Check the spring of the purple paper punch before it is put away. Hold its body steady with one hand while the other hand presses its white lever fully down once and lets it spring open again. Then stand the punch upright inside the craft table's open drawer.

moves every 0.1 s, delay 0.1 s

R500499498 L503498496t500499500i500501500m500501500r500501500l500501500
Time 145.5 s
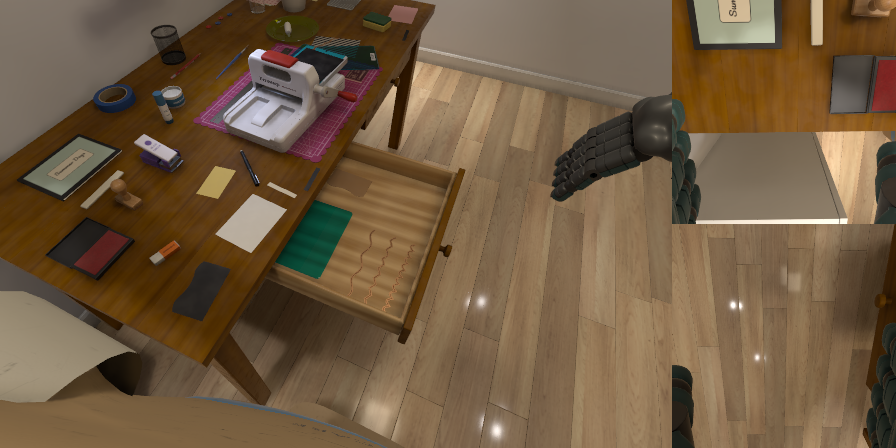C554 R624613348500600500409500541156t500404681i543593684m514593684r486593684l457593684e602575272 L328610364500600499591499458157t500597680i543407683m514407683r486407683l457407683e369535293

L504497499500502500500t500494500i500506500m500506500r500506500l500506500
L507496502501505501500t500488500i500512500m500512500r500512500l500512500
L513495507501509502500t500488500i500512500m500512500r500512500l500512500
L517494511500512502500t500490500i500511500m500511500r500511500l500511500
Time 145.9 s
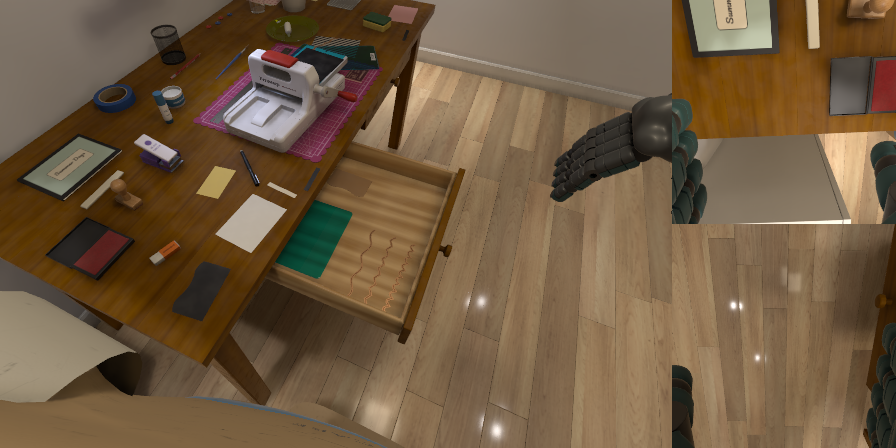C554 R624613348500600500409500541156t500404681i543593684m514593684r486593684l457593684e602575272 L330610367499600499588501452144t500587681i543417684m514417684r486417684l457417684e369535293

R501498498 L521494516500515501500t500490499i500511500m500511500r500511500l500511500
L523494518501517502500t500490500i500511500m500511500r500511500l500511500
L524494519501518502500t500490500i500511500m500511500r500511500l500511500
R500498498 L524493519501519502500t500490500i500511500m500511500r500511500l500511500
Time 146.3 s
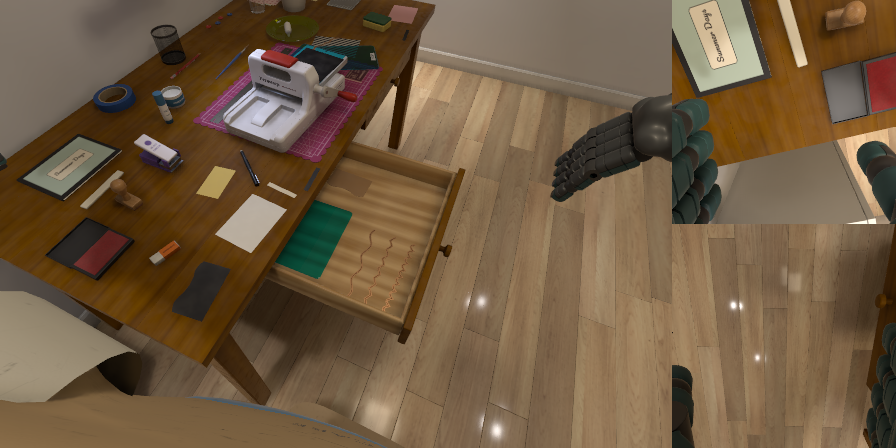C554 R624613348500600500409500541156t500404681i543593684m514593684r486593684l457593684e602575272 L339608376496600500573503431121t500576681i543430684m514430684r486430684l457430684e372539298

L524494519501519502500t500490500i500511500m500511500r500511500l500511500
L524493519501518502500t500490500i500509500m500509500r500509500l500509500
L524494519501518502500t500490500i500504500m500504500r500504500l500504500
L524494519501518503500t500501500i500499500m500499500r500499500l500499500
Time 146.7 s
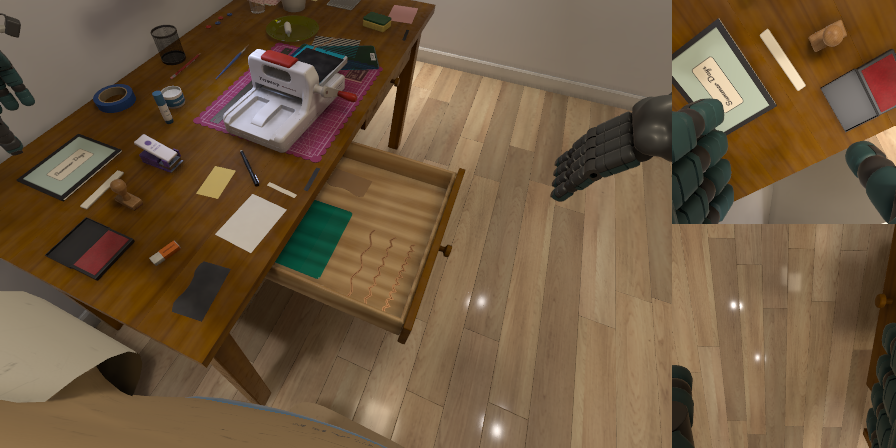C554 R624613348500600500409500541156t500404681i543593684m514593684r486593684l457593684e602575272 L349606386494600502550505414100t500566681i543441684m514441684r486441684l457441684e376543304

L524494519501518502500t500493500i500504500m500504500r500504500l500504500
L524493519501518502500t500499500i500502500m500502500r500502500l500502500
L524493519501518502500t500497500
L524494519501518503500t500497500
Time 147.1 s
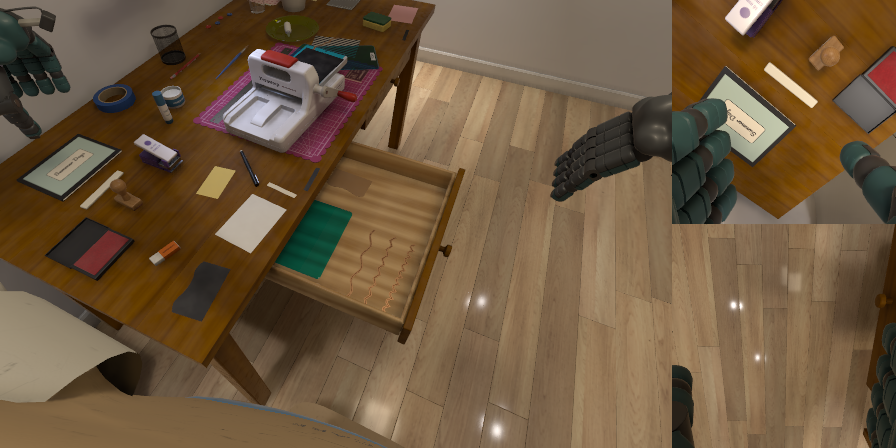C554 R624613348500600500409500541156t500404681i543593684m514593684r486593684l457593684e602576272 L360604396492600505524507403096t500564681i543442684m514442684r486442684l457442684e382547311

L525494519501518503500t500493500i500503500m500503500r500503500l500503500
L525494518501518502500t500481499i500508500m500508500r500508500l500508500
L524494519501518502500t500501500i500500499m500500499r500500499l500500499
L524494519501518503500t500503500i500498500m500498500r500498500l500498500
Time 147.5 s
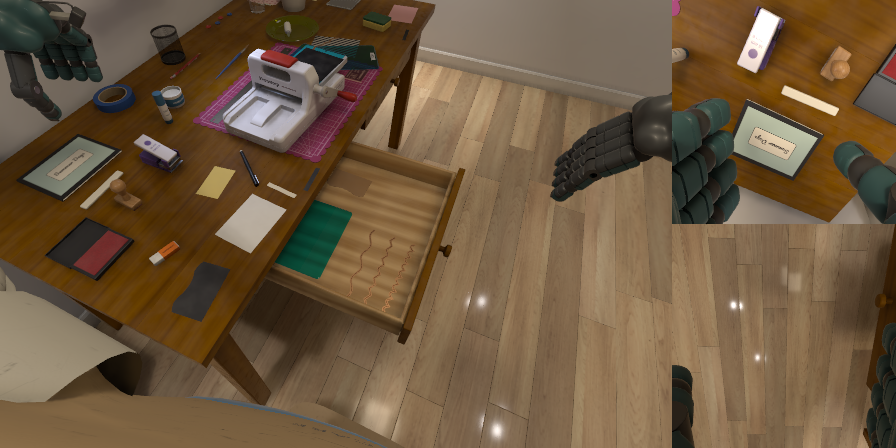C554 R624613347500600500409500541156t500404681i543593684m514593684r486593684l457593684e602576272 L370602406490599509495508400082t500554681i543447684m514447684r486447684l457447684e389550318

L525494519501518503500i500496500m500496500r500496500l500496500
L525493518501518502500t500503499
L522494516501516502500
L518495512501513502500
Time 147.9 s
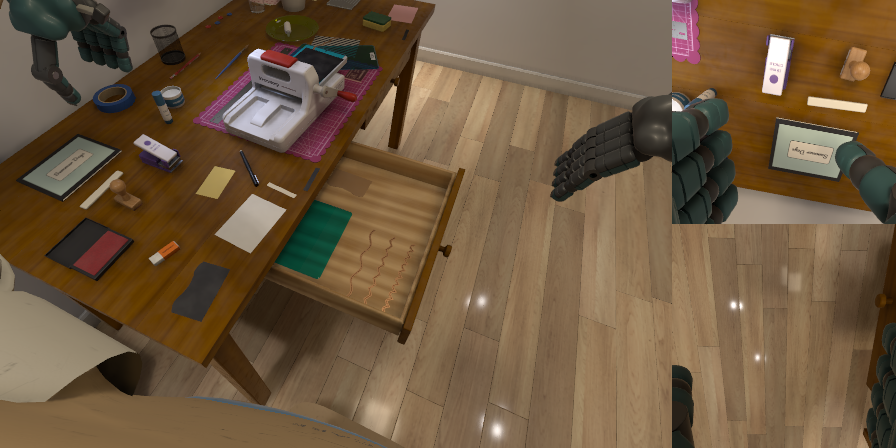C554 R624613347500600500409500541156t500404681i543593684m514593684r486593684l457593684e602576272 L380600415490599512469508405091t500560681i543443684m514443684r486443684l457443684e398551325

L514496508501509502500
L509496505501506501500
L505497501501504500500
hold
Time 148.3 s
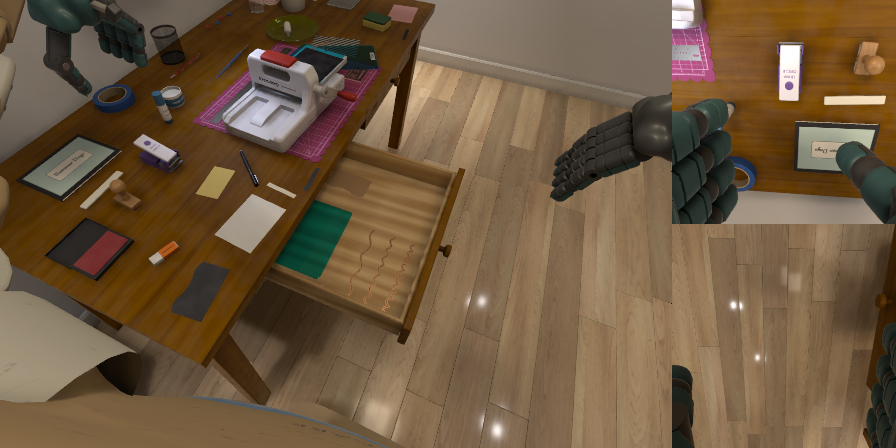C554 R624613347500600500409500541156t500404681i543593684m514593684r486593684l457593684e602576272 L384600419490599514458508410091t500560680i543443684m514443684r486443684l457443684e401551328

hold
hold
hold
R500500498 L501500497
R500505498e498502505 L501505497e509505506
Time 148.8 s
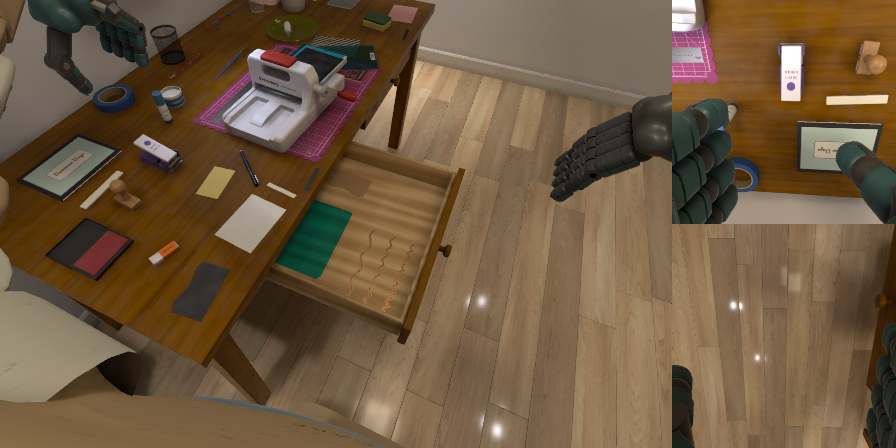C554 R624613347500600500409500541156t500404681i543593684m514593684r486593684l457593684e602576272 L384600419490598514458508410091t500560680i543443684m514443684r486443684l457443684e401552328

R500513498e499510505 L501511497e509513507
R500519498e499516505 L501517497e508519506
R501523499e499518505 L500522497e507522506
R501526499e498519504 L500525497e507524505
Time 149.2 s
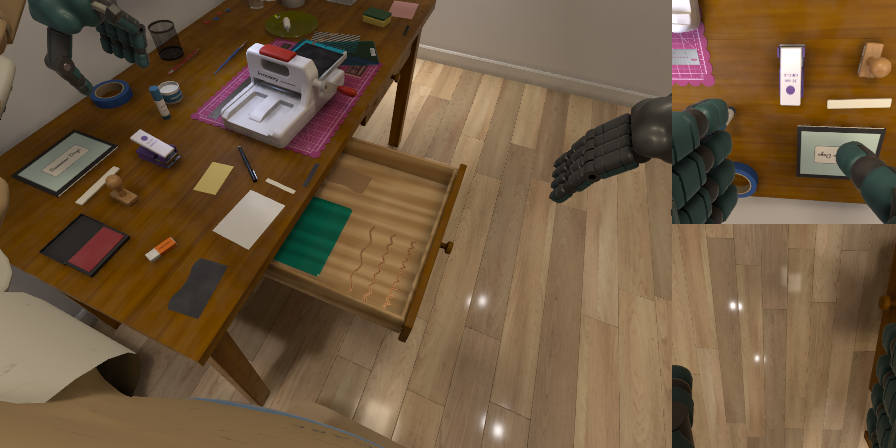C554 R624614347500600500409500541156t500404681i543593684m514593684r486593684l457593684e601578271 L384600418490599514458508410091t500560680i543443684m514443684r486443684l457443684e401553327

R500525498e498519504 L501522497e507522506
R500522498e498517505 L501518497e507520506
R500522498500500501500e499516505 L500517497e507519506
R500523498499500501500e499516506 L500517497e507519506
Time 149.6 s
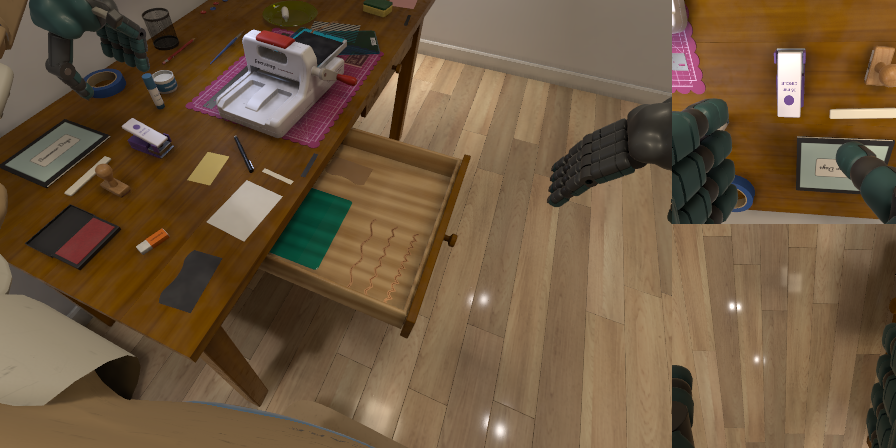C554 R623616346500600500409500541156t500404681i543593684m514593684r486593684l457593684e601579270 L384602417490598514458508410091t500560680i543443684m514443684r486443684l457443684e400554326

R500523498e498517506 L501518497e507520506
R500523498e498518505 L501518497e507520506
R500523498499500500500e498518505 L501517497e507520506
R500524497e499518506 L501517497e507521506
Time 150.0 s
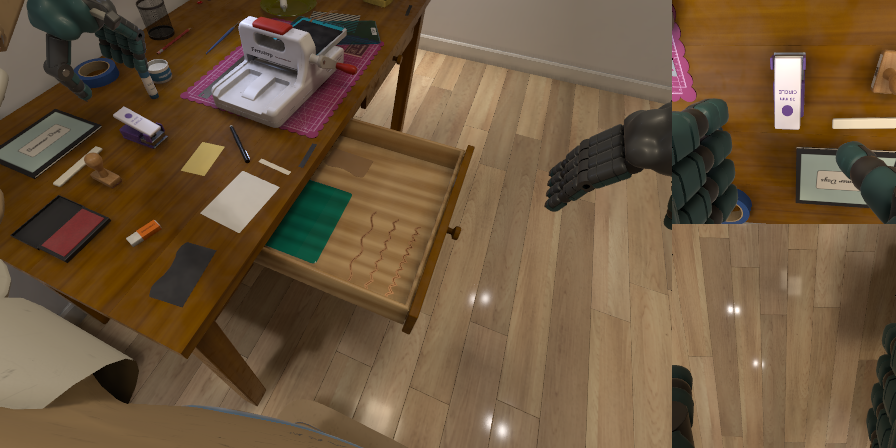C554 R623618345499600498409500541156t500404681i543593684m514593684r486593684l457593684e601580270 L383602416490598514458508410091t500560680i543443684m514443684r486443684l457443684e398554325

R500524498499500501500e499519505 L501518497e506521506
R500525498e499520505 L500518497e506521506
R500523498e499519505 L500515497e506520506
R500515498500500500500e500515506 L500509497e506516507
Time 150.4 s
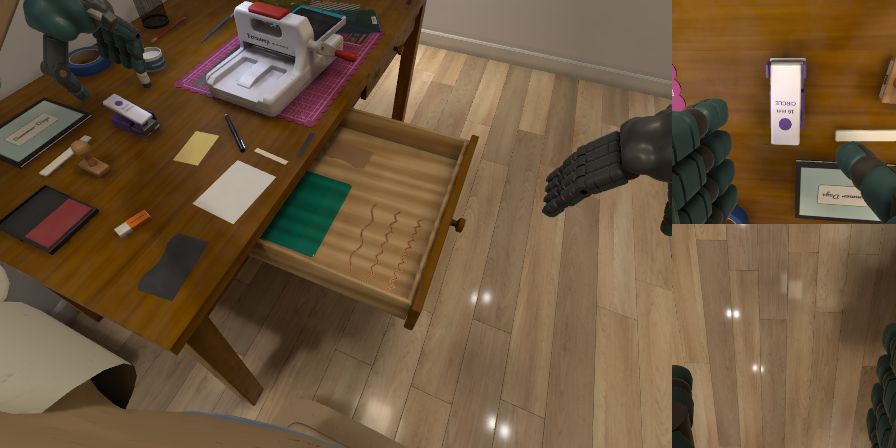C554 R622621343499600497409500541156t500404681i543593684m514593684r486593684l457593684e600581269 L383601415490599514458508410091t500560680i543443684m514443684r486443684l457443684e397554324

R500506497e500506506 Le506509506
hold
R500498498500500500500
hold
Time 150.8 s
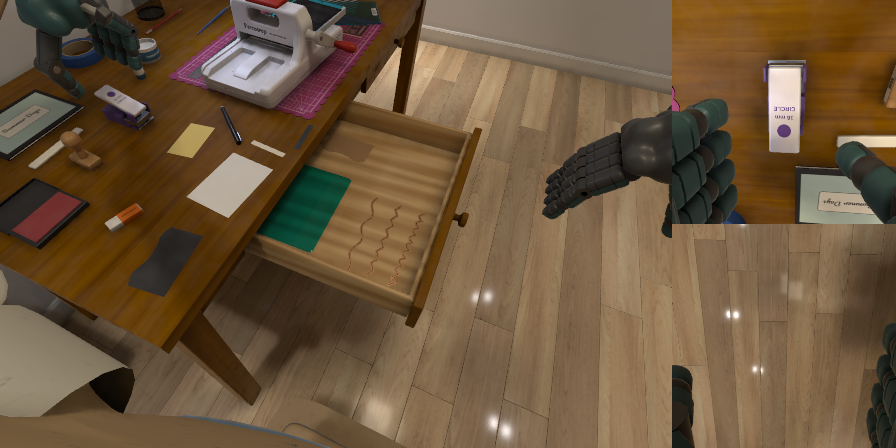C554 R622619343499600497409500541156t500404681i543593684m514593684r486593684l457593684e600580269 L382599414490598514458509410091t500560680i543443684m514443684r486443684l457443684e396552323

R500500499 L501500498
Lt500499500i500501500m500501500r500501500l500501500
L501503499499500500500t500495500i500505500m500505500r500505500l500505500
L501509500498500500500
